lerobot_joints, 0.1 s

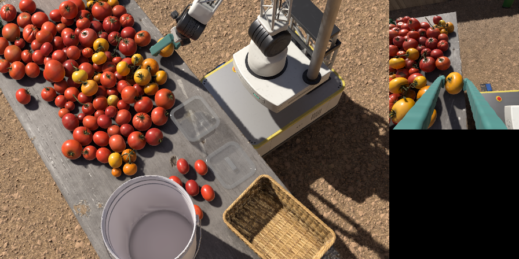R joints 4 -4 142 -45 44 130, 475 -226 45, 9 -49 -87, -98 13 -18, 77. Torso joints 159. Camera 974 955 1895, -18 -38 -91, -82 56 -7
{"j1.pos": 3.7, "j2.pos": -3.7, "j3.pos": 141.7, "j4.pos": -44.7, "j5.pos": 43.7, "j6.pos": 130.3, "grip.pos": 41, "t1.pos": 159.4}

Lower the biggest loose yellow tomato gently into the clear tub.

{"j1.pos": 4.5, "j2.pos": -5.1, "j3.pos": 141.1, "j4.pos": -43.4, "j5.pos": 44.8, "j6.pos": 127.7, "grip.pos": 39, "t1.pos": 159.5}
